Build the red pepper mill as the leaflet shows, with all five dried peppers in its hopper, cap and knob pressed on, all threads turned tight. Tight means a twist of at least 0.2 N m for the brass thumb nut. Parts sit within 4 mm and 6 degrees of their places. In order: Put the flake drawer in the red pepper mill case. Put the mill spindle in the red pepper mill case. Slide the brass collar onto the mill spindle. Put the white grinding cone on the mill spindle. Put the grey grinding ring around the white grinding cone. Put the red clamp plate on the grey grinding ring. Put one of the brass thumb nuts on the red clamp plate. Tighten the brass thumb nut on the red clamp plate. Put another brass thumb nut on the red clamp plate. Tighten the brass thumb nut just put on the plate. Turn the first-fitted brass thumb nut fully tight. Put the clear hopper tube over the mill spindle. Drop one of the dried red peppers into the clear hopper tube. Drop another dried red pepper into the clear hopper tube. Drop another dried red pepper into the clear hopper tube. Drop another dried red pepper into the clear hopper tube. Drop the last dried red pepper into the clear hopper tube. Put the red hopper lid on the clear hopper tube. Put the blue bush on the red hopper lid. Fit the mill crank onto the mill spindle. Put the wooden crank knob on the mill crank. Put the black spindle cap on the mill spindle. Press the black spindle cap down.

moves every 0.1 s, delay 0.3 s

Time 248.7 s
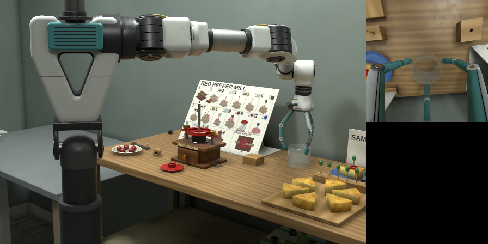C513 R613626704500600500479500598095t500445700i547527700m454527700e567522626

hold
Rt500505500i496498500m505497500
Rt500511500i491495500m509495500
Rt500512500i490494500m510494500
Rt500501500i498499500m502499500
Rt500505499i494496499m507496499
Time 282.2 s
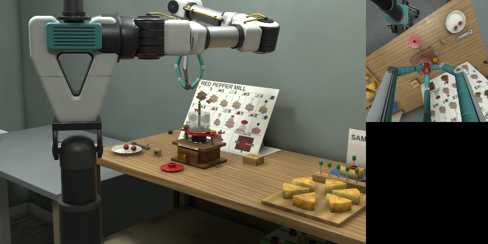C513 R509568713500600500521500598017t500484699i513508699m488508699e562517641

R501551497
R499538498
R499526499
R499515499
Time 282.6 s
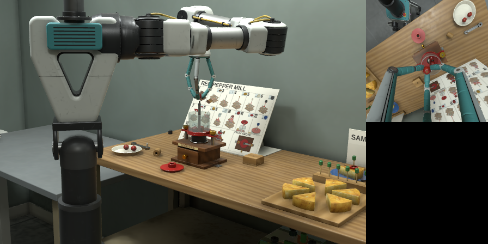C513 R517581710500600499521501598017t500484699i513508699m488508699e565519633

R499508498
hold
hold
R499499499
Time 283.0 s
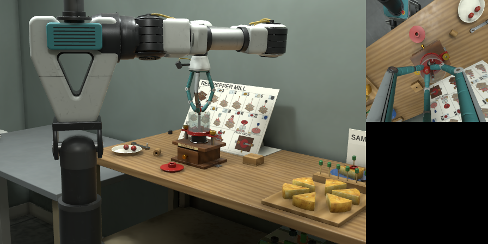C513 R517591710500600500521500598017t500484699i513508699m488508699e566520632

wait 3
Rt500508498i490493497m509495497
R499497498t500503499i497498499m503498499
Rt500499500i501500500m499500500
R499496499t500499500i501501500m499500500
